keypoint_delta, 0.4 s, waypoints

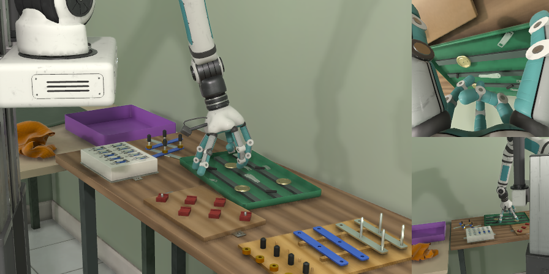R 81 571 1667, 30 95 -13, 66 -10 74, 93, tips 0 -124 124, 109 -35 132, -12 -17 94, -12 16 147, -19 -6 147. Camera 634, 0 29 96, 100 -1 0

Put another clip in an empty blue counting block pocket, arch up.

R495494504478498497481512508t500500500i500500500m500500500r500501500l500500500
